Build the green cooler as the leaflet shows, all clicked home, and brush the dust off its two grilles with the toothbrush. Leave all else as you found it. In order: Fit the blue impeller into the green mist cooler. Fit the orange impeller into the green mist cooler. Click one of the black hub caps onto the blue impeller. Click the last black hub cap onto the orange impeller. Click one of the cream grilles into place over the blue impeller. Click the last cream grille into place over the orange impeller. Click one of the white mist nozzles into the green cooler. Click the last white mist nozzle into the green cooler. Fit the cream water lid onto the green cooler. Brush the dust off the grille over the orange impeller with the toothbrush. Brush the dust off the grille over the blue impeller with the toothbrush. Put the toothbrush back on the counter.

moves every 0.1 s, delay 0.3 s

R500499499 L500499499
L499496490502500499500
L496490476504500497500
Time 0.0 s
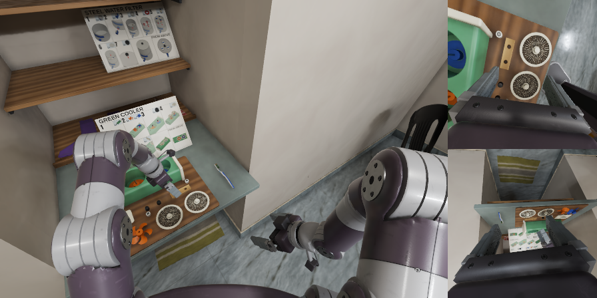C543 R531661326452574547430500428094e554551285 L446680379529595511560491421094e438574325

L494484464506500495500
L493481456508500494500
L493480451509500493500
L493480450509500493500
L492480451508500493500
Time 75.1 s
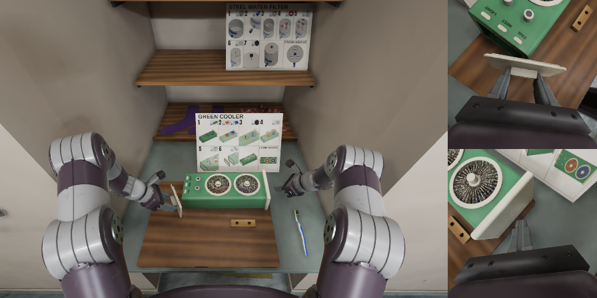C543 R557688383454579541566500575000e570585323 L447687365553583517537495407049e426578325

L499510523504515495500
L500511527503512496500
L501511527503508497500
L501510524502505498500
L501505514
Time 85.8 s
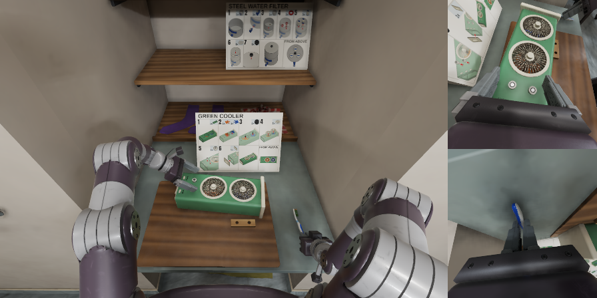C543 R577699336502577564400500503011e578587300 L471674384575566499498500400089e436589334

R464478504504504518500
R463480504503503519500
R464481503503503520500
R464481503503504520500
R464481503502503519500
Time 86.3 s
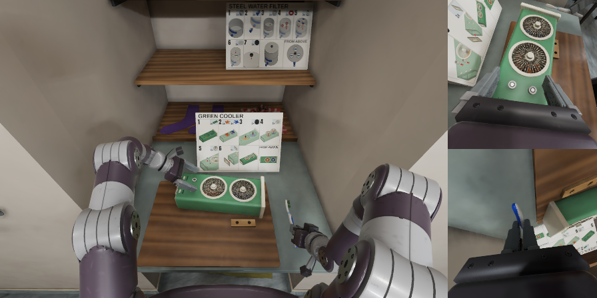C543 R561684338485571568405471510011e571574300 L472674384575566499498500400089e436589334

R464482503502503519500
R464483503502503519500
R464486502501502520500
R465491502501502520500
R465495502500502520500 L498500498500502500500
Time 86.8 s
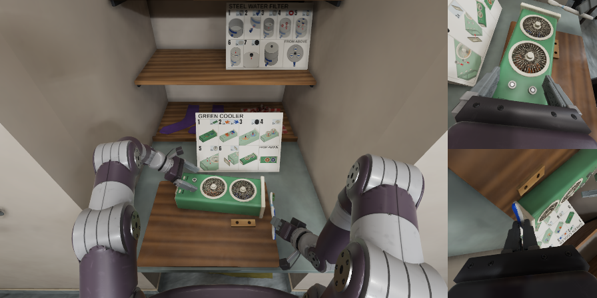C543 R542675340468560573421440515011e563571303 L472674384575566499498500400089e436589334

R465497502500502519500 L493502496500506500500
R464497502500501519500 L491506496500508500500
R464497502500501519500 L492511496500507500500
R465497502499501520500 L495513497500505500500
R466497502499500520500 L498511498
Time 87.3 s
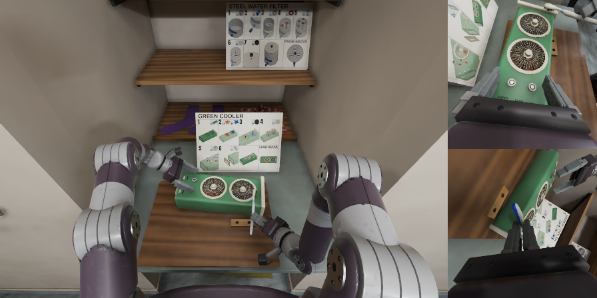C543 R525672342453547575445418517011e556576309 L470675383575566494493500400089e436590335

R466498501499500519500 L500507499
R466498501498500519500
R469498502498499518500
R474498502499499514500
R483498500499499509500
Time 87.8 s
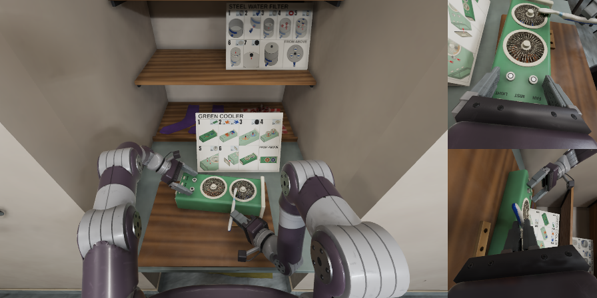C543 R506671344440529575477405519011e541587316 L468680383575565489487499401089e434597337

R493499499
R499499500500500502500
hold
R500499499500500500500
R493500499
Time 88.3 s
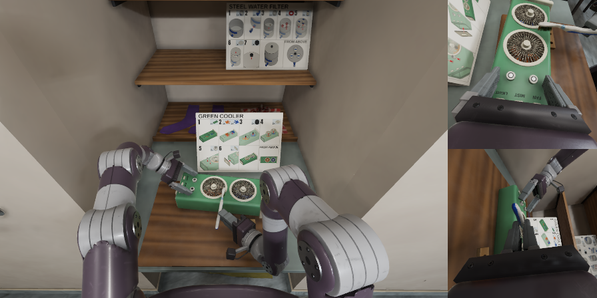C543 R496670345435519573495402520011e531593317 L468680383575565489487499401089e434598337

R480501499
R469501498499500500500
R463501497498501500500
R468505497498500500500
R481511498499500500500
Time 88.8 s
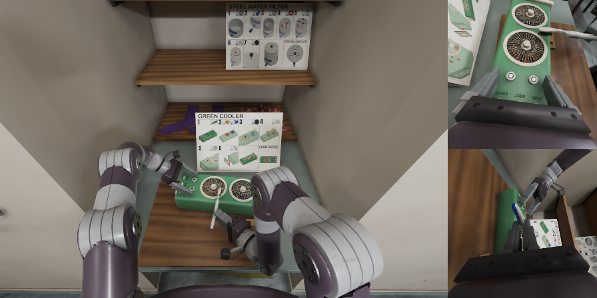C543 R490671345435519573495402521011e526593315 L468680383575565489487499401089e434598337

R495511509
R504506526
R507502520
R505500489
R506500481
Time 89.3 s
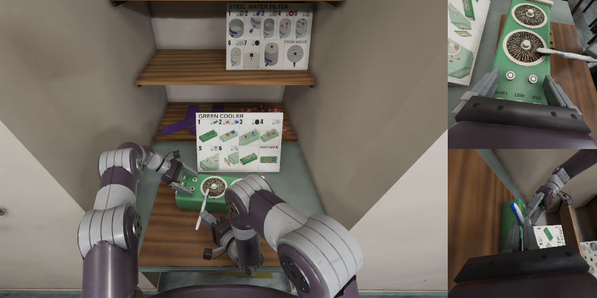C543 R480675348435519573495402522011e512595312 L468680383575565489487499401089e435598337

R510500503
R510500510
R505500491
R502500487
R502500507
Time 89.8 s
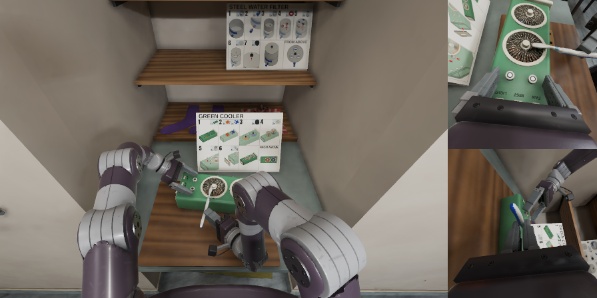C543 R484675350435520573495403522011e517596314 L468680383575565489487499401089e435598337

R502500511
R501500491499500500500
hold
R502500507
R505500511
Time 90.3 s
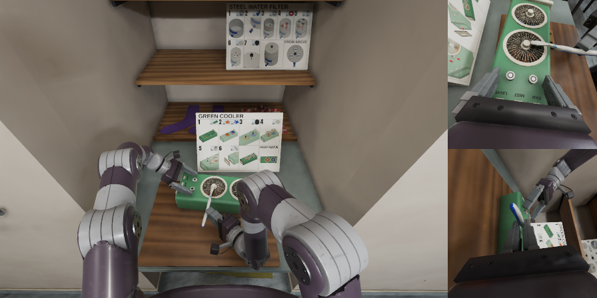C543 R485675349435520573495403522011e519596315 L468680383575565489487499401089e434598337

R507500490
R509500487
R510500510
R508500514
R503500488
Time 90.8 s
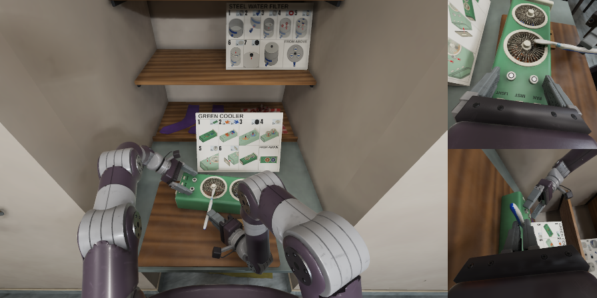C543 R486675346435520573495403522011e519596314 L468680383575565489487499401089e434598337

R502495475
R506487484
R513484499
R521490506
R520496506
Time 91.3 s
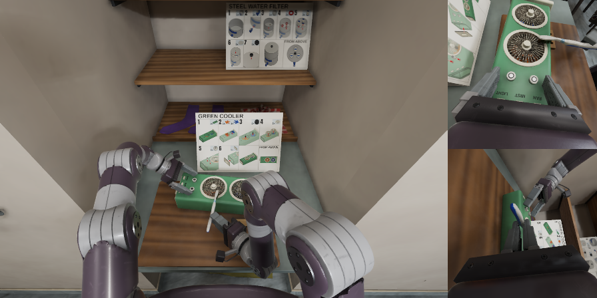C543 R489674344435521573495403523011e521596314 L468680383575565489487499401089e434598337

hold
R502499500
hold
hold
hold
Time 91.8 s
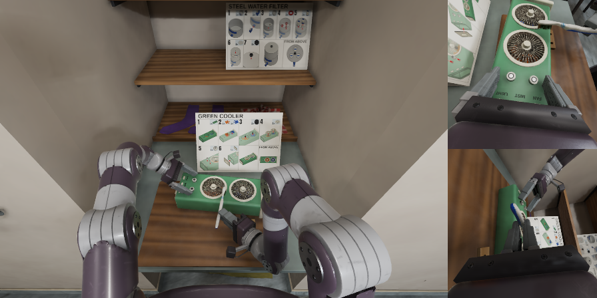C543 R496670345435521573495403523011e531591316 L467680383575565489487499401089e434598337

R500500500
R500500501
hold
R500500500
hold
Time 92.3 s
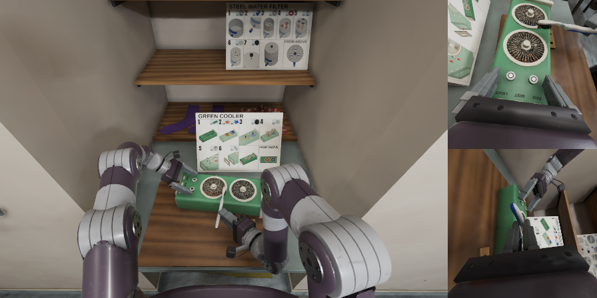C543 R497670346435521573495403523011e531591316 L468680383575565489487499401089e434598337

hold
R485500501
R469502502499500500500
R458503503
R456503503499500500500
R466507502
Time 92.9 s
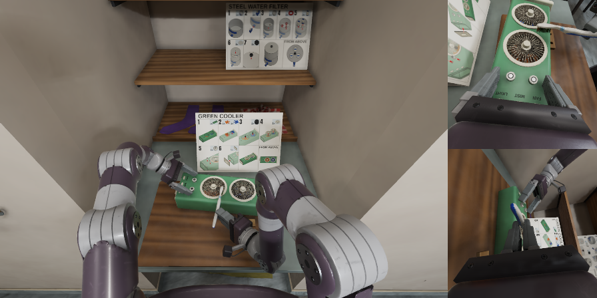C543 R492671347435521573495403523011e528591316 L467680383575565489487499401089e434598337

R480510505499500500500
R494508521
R505503538
R510501546
R510500542499501500500
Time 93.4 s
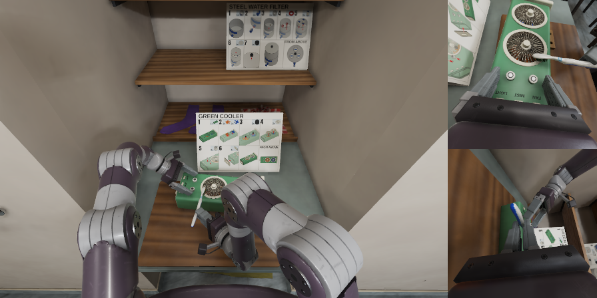C543 R475674350435521573496403524011e511593311 L468680383575565489487499401089e435598337

R504500507
R497500470
R493500451499500500500
R493500455
R501500490
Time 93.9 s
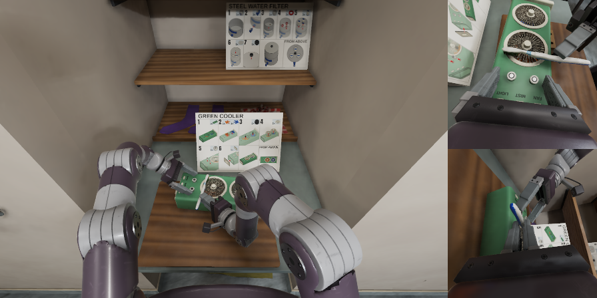C543 R478675363436521574496403524011e518594317 L468680383575565489487499401089e434597336

R509501528
R514501547
R514501542
R506500505
R499499465
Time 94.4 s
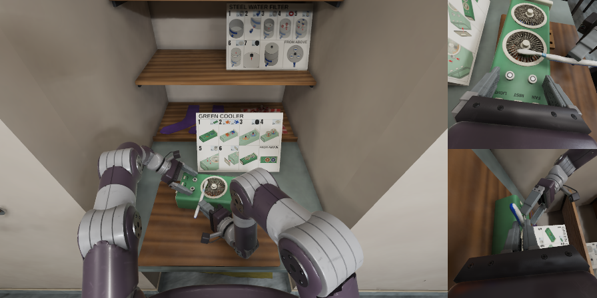C543 R478675360435521573496403525011e515594315 L468680383575565489487499401089e435598337

R494499444
R495500449
R501501489
R507501530
R511501550
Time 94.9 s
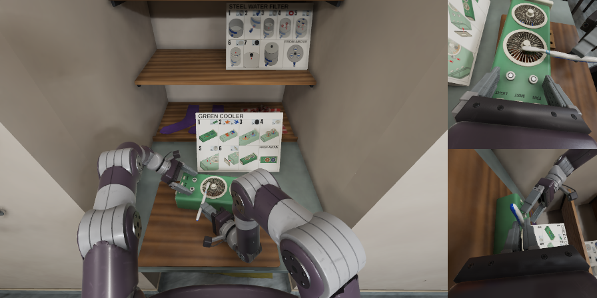C543 R479674352436521574496403524011e516594314 L468680383575565489487499401089e434597337

R512500548
R507500517
R503499488
R503499493
R505500510
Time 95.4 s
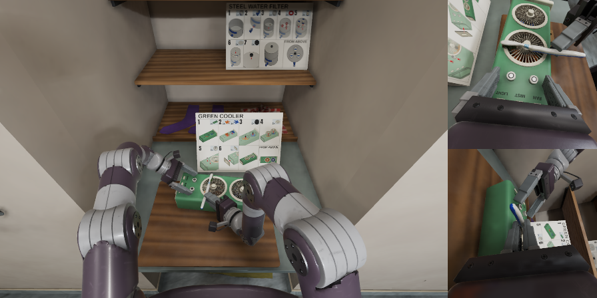C543 R483675368435521573496403525011e522594319 L468680383575565489487499401089e434598336

R506501502
R504500486
R503500494
R503500510
R503500502
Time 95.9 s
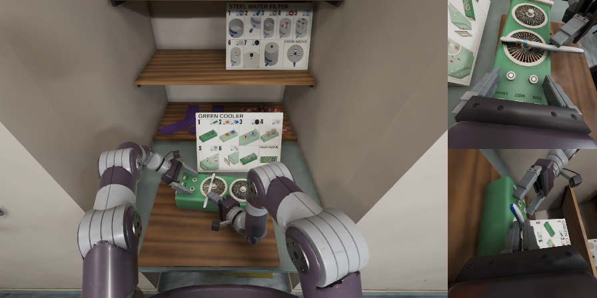C543 R485675366435521573496403524011e524594320 L468680383575565489487499401089e434598337

R503500486
R506500494
R507500509
R504500502
R500500487
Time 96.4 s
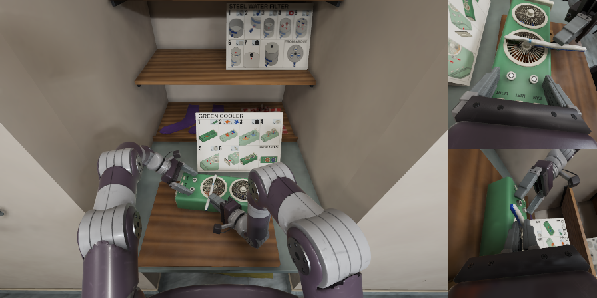C543 R487675364435521573496403524011e525594319 L468680383575565489487499401089e434598337

R502500494
R506500509
R505500501
R503500485
R504500494
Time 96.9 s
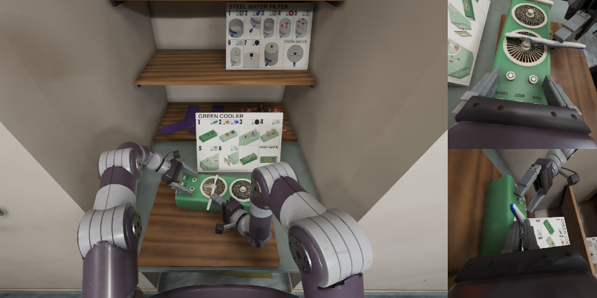C543 R489675366435522573496403525011e527594320 L468680383575565489487499401089e434598337

R506500509
R503501492
R498500463
R494500446
R494500450
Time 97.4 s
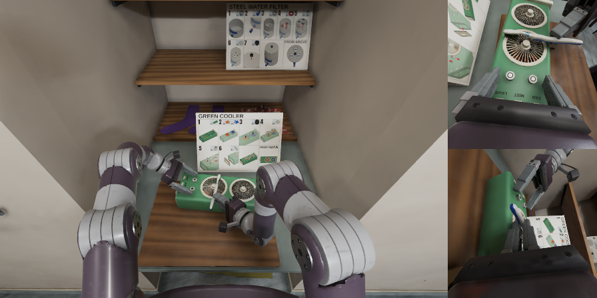C543 R491674366435522573496403525011e530594321 L468680383575565489487499401089e434598337

R500501489
R507501530
R512500551
R512500547
R506500509
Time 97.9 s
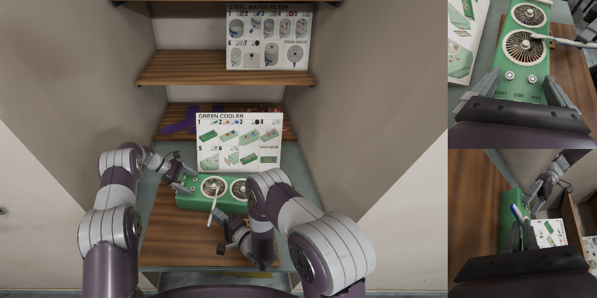C543 R490675352435521573496403525011e524595317 L468680383575565489487499401089e435598338

R500500468
R497499448
R497499452
R501500488
R505501526
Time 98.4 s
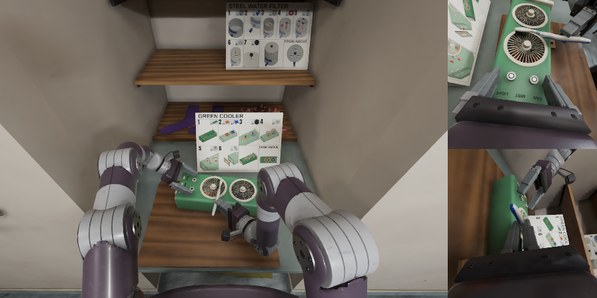C543 R493675356436521574496403524011e530594319 L468680383575565489487499401089e434597336

R508501545
R508501541
R502500507
R496499469
R493499450
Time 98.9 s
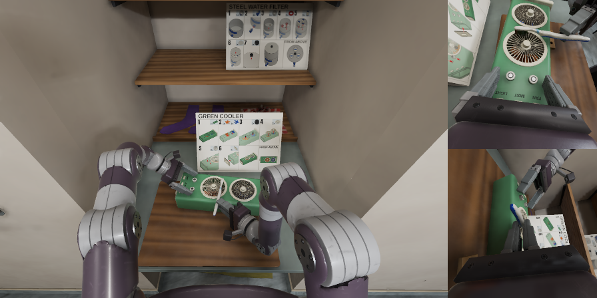C543 R495675362435521573496403525011e532594320 L468680383575565489487499401089e434598337

R493499451
R497494470
R502489489
R507489498
R510493500
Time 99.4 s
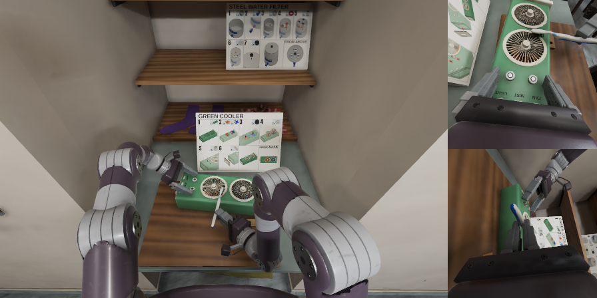C543 R493674346436522574496403525011e527594316 L468680383575565489487499401089e435598337

hold
R502499499
hold
hold
R488500502
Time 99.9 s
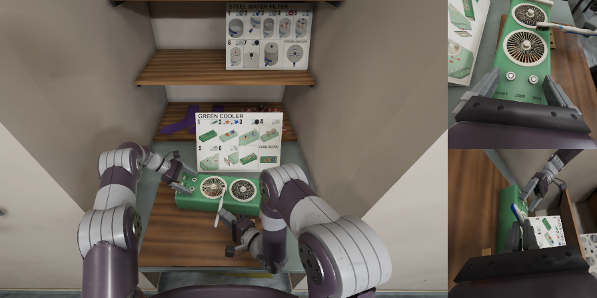C543 R496671346435522573496403526010e530591316 L468680383575565489487499401089e434598337

R474500504499500500500
R465501505
R463502504499500500500
R472507503
R485510504499500500500
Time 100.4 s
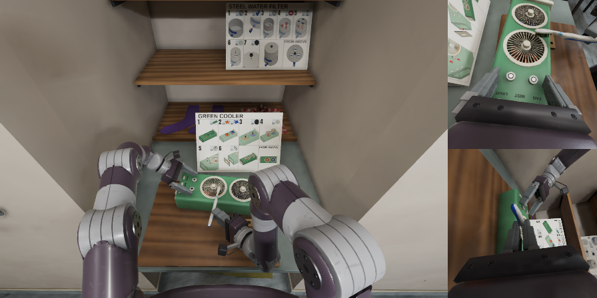C543 R489671347435523573496404526010e524590314 L468680383575565489487499401089e434598337

R499507518
R505503528
R504502507
R500501480
R501500492
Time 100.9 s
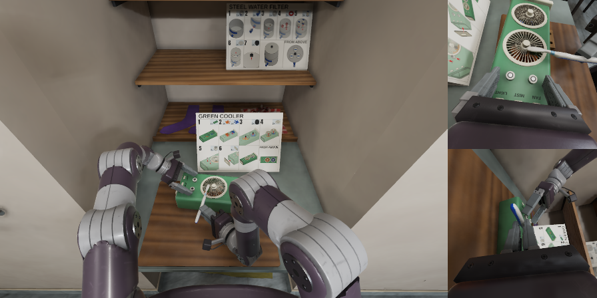C543 R479674354435523573496404526011e515593313 L468680383575565489487499401089e435598337

R504500516
R503501504
R499500477
R500495468
R504491473
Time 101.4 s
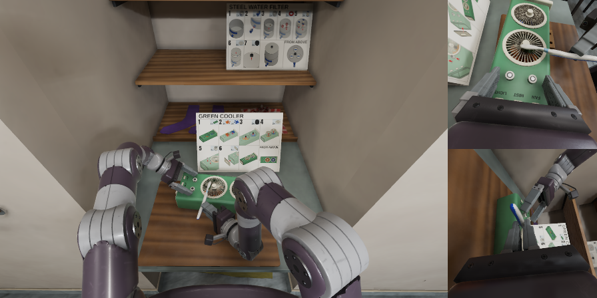C543 R480674356435523573496404527011e517593315 L468680383575565489487499401089e435598337

R507497481
R507506489
R507507508
R508503522
R504501505
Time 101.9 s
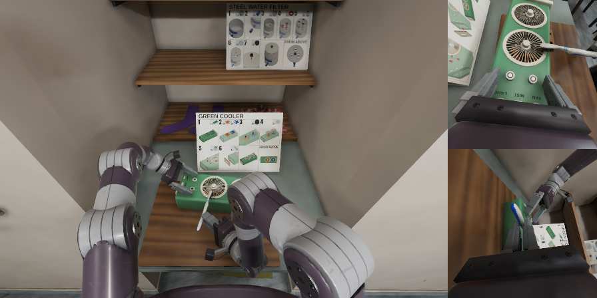C543 R482673343435523573496404527010e514593310 L468680383575565489487499401089e434598337

R499501482
R500500493
R503500514
R503500504
R499500481
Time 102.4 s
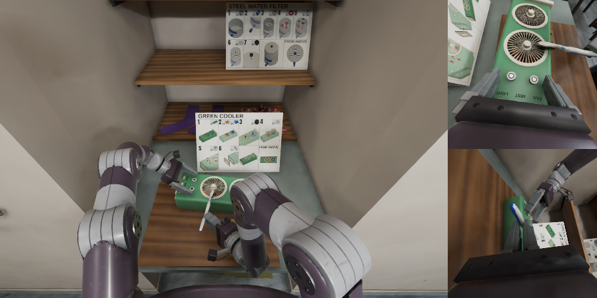C543 R483674344436522573496404526011e515594311 L468680383575565489487499401089e434598337

R498495483
R499491498
R500497508
R502507510
R503506512
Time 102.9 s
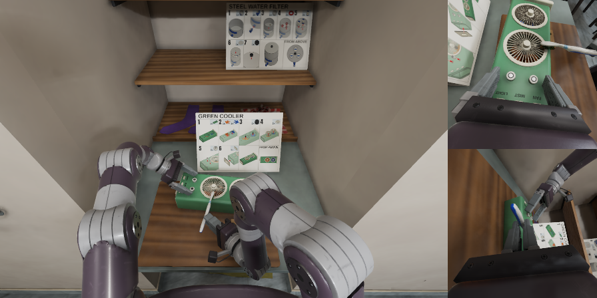C543 R484672344435524573496404527010e516591311 L468680383575565489487499401089e435598337

R504503513
R502501502
R500501491
R501501496
R502501506
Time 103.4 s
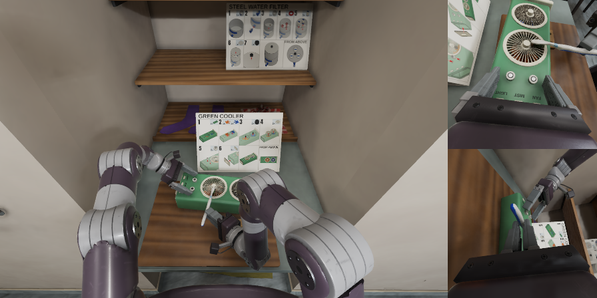C543 R484674349435523573496404526011e519593314 L468680383575565489487499401089e434598337

R502500501
R500501492
R501501497
R502500506
R502500501
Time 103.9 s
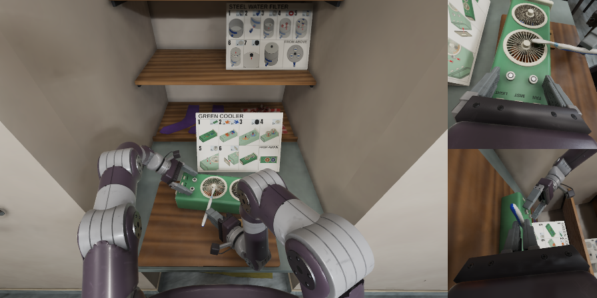C543 R485674347436522573496404526011e518594313 L468680383575565489487499401089e434598337

R501499491
R507493489
R515487493
R523488497
R526494498500500501500
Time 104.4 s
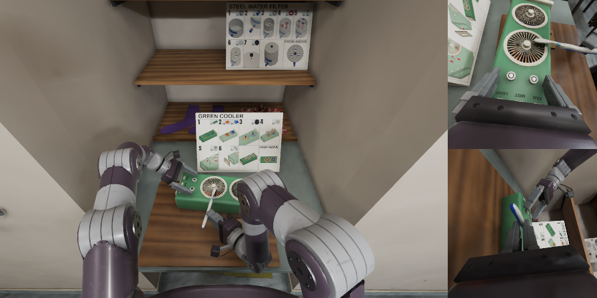C543 R485674346435523573496404527011e518593313 L468680383575565489487499401089e434598337

R517498499
R506499499
hold
hold
hold
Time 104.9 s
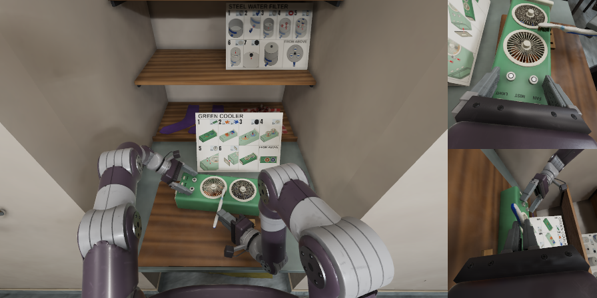C543 R495670345435523573496404528010e529589315 L467680383575565489487499401089e434598337

hold
R513499498501500500500 L503491498
R526499496 L507480498
R535499494 L524479497
R538499493 L540488494
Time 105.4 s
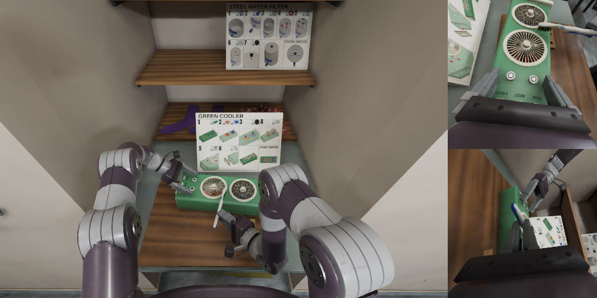C543 R498670344435523573496404527010e532590315 L468679382575565489487499401089e435596336

R539499495 L549495493
R538500496 L551498493
R534500496 L550500493
R529500496 L546502494
R517500497 L532509495
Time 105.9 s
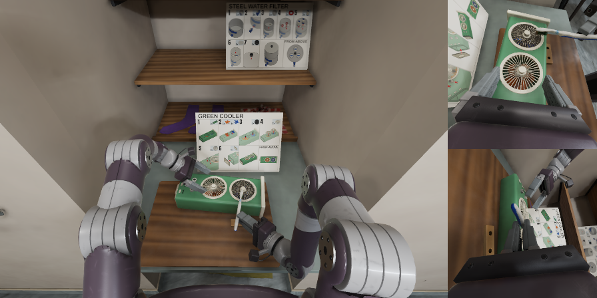C543 R515670341435523573496404527010e553590315 L485673380574566490487500401089e443588335

L516516497
R499500500 L505517499
L500512499
L500506499
hold
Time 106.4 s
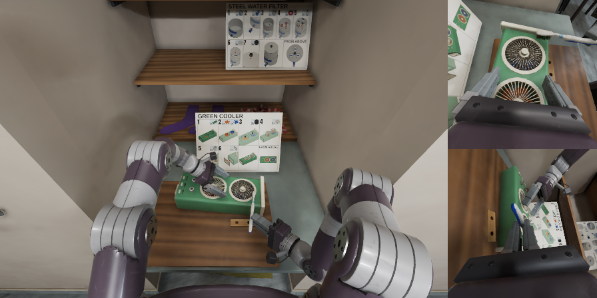C543 R525670340435523573496404527010e569590311 L502679378574566490487500401089e455591335

hold
hold
hold
hold
hold
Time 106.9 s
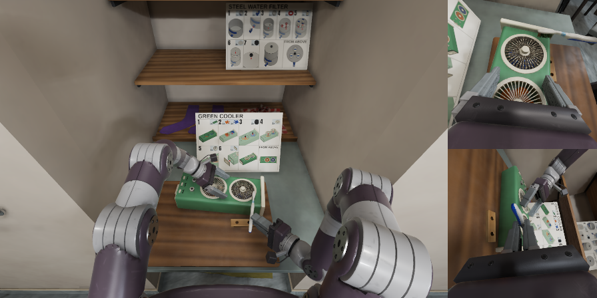C543 R525670340435523573496404527010e569590311 L503680378575566489487499401089e455592336

R499499499
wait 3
R488500500
R475501499
R466502499500501501500
R464503499
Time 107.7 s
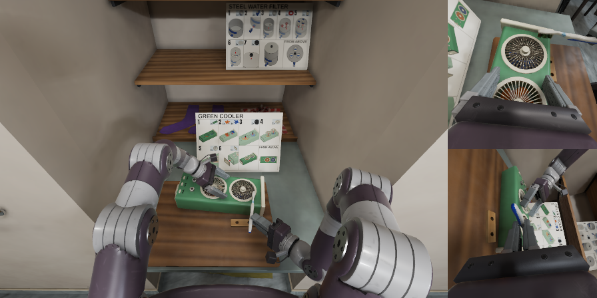C543 R524670341435523573496404527010e569590311 L503680378575565489487499401089e455592336

R473508498
R485511501
R498507517
R506503527
R506501506
